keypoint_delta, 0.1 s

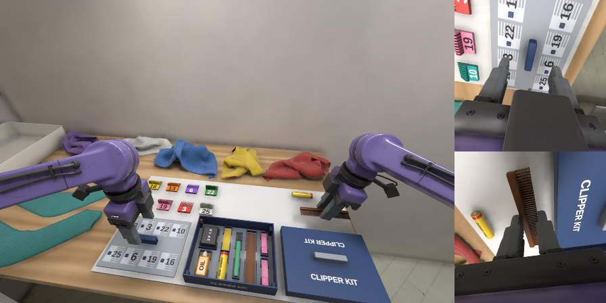R 268 453 345, -21 98 3, -11 0 -99, 23. L -213 441 287, 0 100 0, -13 0 -99, 60. Base. Camera 521, 0 59 81, 100 0 0

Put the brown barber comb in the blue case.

R471477492491500486508499494 L500500500 B500500500
